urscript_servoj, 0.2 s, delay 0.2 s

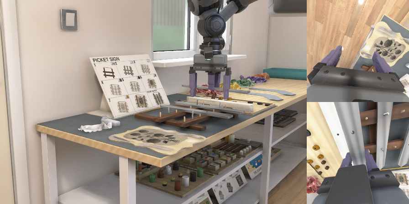R joints 76 63 -115 123 -61 -24 -10, 304 -299 119, 0 0 -100, 42 91 0, 42. L joints 93 68 -125 135 -66 -21 52, 278 305 182, 0 0 -100, 98 -18 0, 94. Torso joints 592. Base. Camera 195 1368 354, 24 -95 -19, -97 -24 0
servoj([1.3304, 1.0960, -2.0019, 2.1393, -1.0634, -0.4266, -0.1824]) # right
rq_move(141) # right
servoj([1.6317, 1.1876, -2.1782, 2.3515, -1.1449, -0.3589, 0.9017]) # left
rq_move(0) # left
set_torso([0.592])
set_base([0.000, 0.000, 0.0000])

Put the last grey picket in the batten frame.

servoj([1.3323, 0.7233, -1.9132, 2.0206, -1.1903, -0.3724, 0.1255]) # right
rq_move(174) # right
servoj([1.6326, 1.1895, -2.1779, 2.3522, -1.1452, -0.3580, 0.9007]) # left
set_base([0.000, 0.000, -0.0001])
